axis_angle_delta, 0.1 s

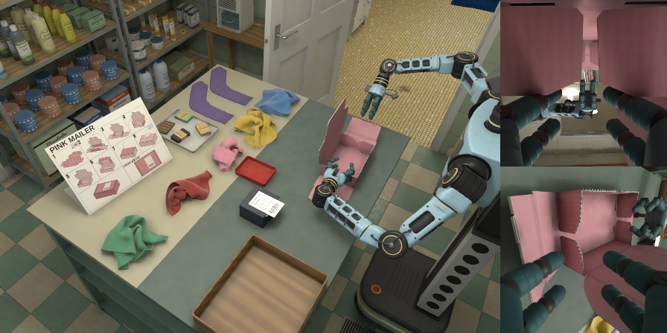R 489 -199 149, -1 74 -67, -2 67 74, 35, tips 18 -25 131, 19 25 131, -19 25 131, -19 -26 131. L 467 98 90, 2 -99 -15, 100 2 1, 36, tips 18 25 130, 19 -27 130, -19 -31 131, -19 31 131. Base. Camera 211 1220 1233, 36 -58 -73, -84 -54 1

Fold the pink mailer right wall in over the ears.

right position: -0.9 -5.8 -2.1; rotation: -0.97 0.23 0.00 2.1; gripper: 3.5; thumb: 0.0 0.0 0.0; index: 0.0 0.0 0.0; middle: 0.0 0.0 0.0; ring: 0.0 0.0 0.0
left position: 0.1 0.0 -0.9; rotation: -0.54 0.83 -0.15 0.7; gripper: 4.6; thumb: 0.0 0.5 0.0; index: 0.0 -0.4 0.1; middle: 0.0 0.0 0.0; ring: 0.0 0.0 0.0
base: 0.0 0.0 0.0
